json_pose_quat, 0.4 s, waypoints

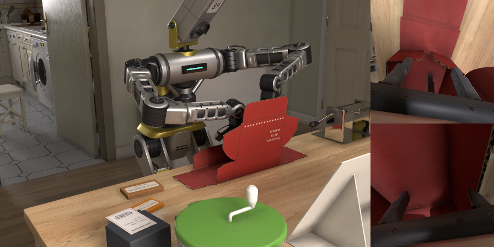R 372 50 790, -5 33 -94, -100 3 6, 94. L 414 120 854, 4 -1 -100, 100 -3 4, 79. Base. Camera 1570 -971 1397, -81 51 -29, 54 84 -3
{"right": {"position": [0.372, 0.050, 0.790], "rotation": [0.099, -0.684, 0.709, 0.138], "gripper": 0.094}, "left": {"position": [0.414, 0.120, 0.854], "rotation": [0.016, 0.718, 0.696, 0.013], "gripper": 0.079}, "base": [0.000, 0.000, 0.000]}

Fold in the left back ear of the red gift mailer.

{"right": {"position": [0.370, 0.050, 0.777], "rotation": [0.080, -0.684, 0.709, 0.151]}, "left": {"position": [0.406, 0.122, 0.836], "rotation": [0.002, 0.718, 0.696, 0.001], "gripper": 0.066}}
